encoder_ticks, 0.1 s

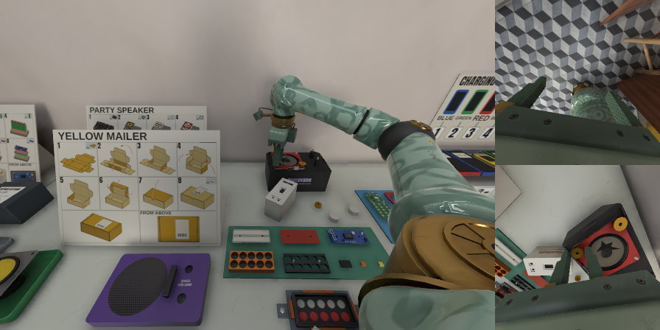R joints 97 77 -71 93 134 -127 38, 485 -489 944, 1 0 -100, 39 -92 0, 28. L joints 47 66 -71 114 78 -81 83, 381 327 640, 0 0 -100, 17 -99 0, 110. Torso joints 216. Base. Head -44 34. Camera 185 -61 1268, 60 -58 -56, -69 -72 0
3148,2924,1245,3110,3576,600,2481,28,2578,2797,1240,3340,2937,1129,2998,110,216,0,0,2048,1548,2435

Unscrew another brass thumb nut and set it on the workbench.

3177,2927,1209,3108,3577,612,2820,28,2578,2797,1240,3340,2937,1129,2998,110,216,0,0,2048,1549,2435
